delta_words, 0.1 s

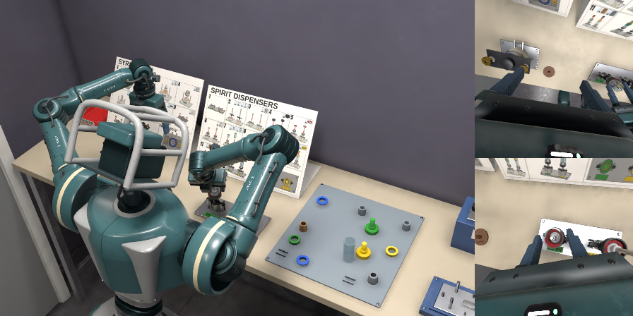R -163 1186 1343, 9 87 48, 98 -1 -17, 48. L -361 1054 1522, 0 100 0, 85 0 -53, 110. Base. Camera 2175, -5 62 78, 100 7 0

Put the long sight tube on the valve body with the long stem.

R left 1 up 10 near 7 L right 0
